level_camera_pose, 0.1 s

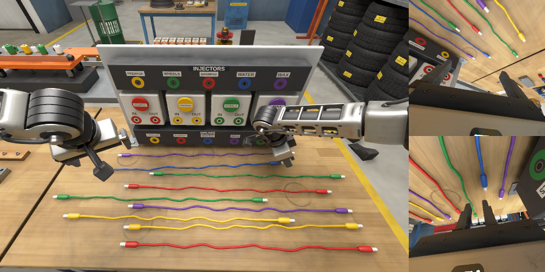R 274 491 365, 53 85 1, -3 1 100, 25. L -252 355 284, -20 90 39, -89 0 -46, 110. Base. Head 0 46. Camera 554, 0 72 70, 100 0 0
R568623341553585501497501600025 L437589321480590539411500454110 B500500500 E500500

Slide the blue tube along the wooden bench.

R564623343552585502496500600025
